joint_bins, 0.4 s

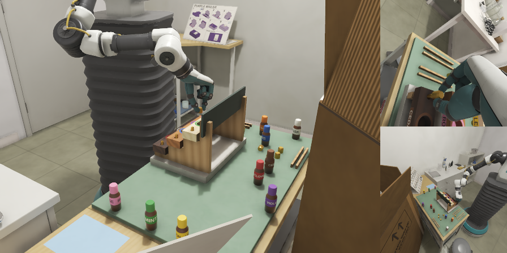R joints -10 42 109 62 -61 -53, 389 -340 110, 17 -11 -98, 53 85 0, 3, tips 16 35 124, 16 60 125, 7 45 63, -10 43 56, -22 42 51. Torso joints 450. Base. Camera 648 -1280 513, -27 86 -43, 95 30 0

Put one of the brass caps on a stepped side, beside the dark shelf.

130 120 120 125 128 120 0 128 128 128 128 128 128 128 128 128 128 128 128 128 128 128 128 128 128 128
